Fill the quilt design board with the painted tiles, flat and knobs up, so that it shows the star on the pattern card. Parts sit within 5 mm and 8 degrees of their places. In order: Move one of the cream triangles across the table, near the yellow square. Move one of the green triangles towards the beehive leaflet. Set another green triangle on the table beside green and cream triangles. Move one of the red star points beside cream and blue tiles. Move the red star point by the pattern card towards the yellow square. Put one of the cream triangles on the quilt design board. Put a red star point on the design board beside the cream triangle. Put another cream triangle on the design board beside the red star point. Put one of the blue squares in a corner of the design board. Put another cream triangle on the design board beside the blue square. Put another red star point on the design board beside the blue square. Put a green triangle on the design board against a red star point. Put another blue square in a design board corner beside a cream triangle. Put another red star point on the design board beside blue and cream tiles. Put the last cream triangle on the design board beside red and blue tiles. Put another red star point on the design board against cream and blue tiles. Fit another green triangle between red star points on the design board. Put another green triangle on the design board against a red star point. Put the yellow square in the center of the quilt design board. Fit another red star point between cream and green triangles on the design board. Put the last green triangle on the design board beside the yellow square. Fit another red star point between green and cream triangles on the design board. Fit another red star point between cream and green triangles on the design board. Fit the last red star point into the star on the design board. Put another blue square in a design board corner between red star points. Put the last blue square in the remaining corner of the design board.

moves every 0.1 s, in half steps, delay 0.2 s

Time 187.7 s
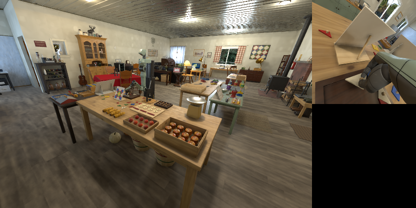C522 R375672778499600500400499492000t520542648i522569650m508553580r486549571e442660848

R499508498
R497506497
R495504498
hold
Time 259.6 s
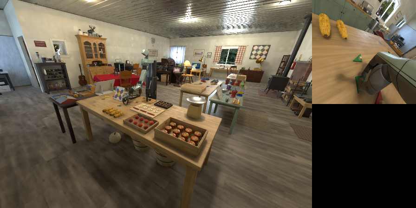C522 R385679690499600500400499501010t520536649i521577650m508553589r487549580e434618778

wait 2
Rt500503500i500498500
Rt500505500i500496500
hold
Rt500504500i501496500
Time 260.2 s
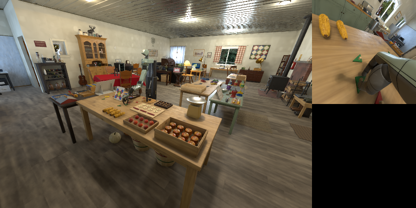C522 R385679690498600500400498501006t520538649i521575650m508553589r487549580e434618778

Rt500504500i501496500
Rt499504500i500496500
Rt500504500i500496500
Rt500503499i500497499m500500499r500500499
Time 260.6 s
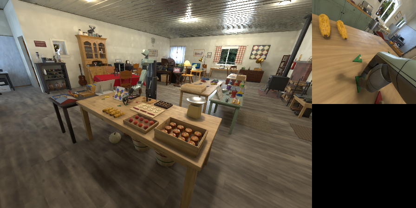C522 R385679690498600500400498501000t519543649i521571650m508553589r487549580e434618778

Rt501504498i501496498m500499496r500500496
hold
R500486500t501507499i501494499m500500496r500500496
R500458500m500500496r500500497
R500446511m500500496r500500497
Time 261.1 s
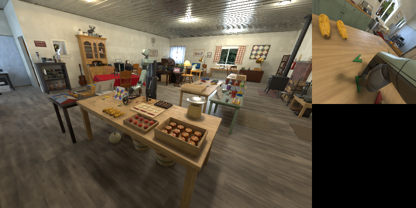C522 R385678690498600500400498501000t520543648i522570650m508552586r487549576e434618778

R501454532502498499500
R501464548502496499500i500497499m500501498r500501498
R502470554500494500500t499502499m500501498
R502482549t499501500i500500501m500500508r500500507
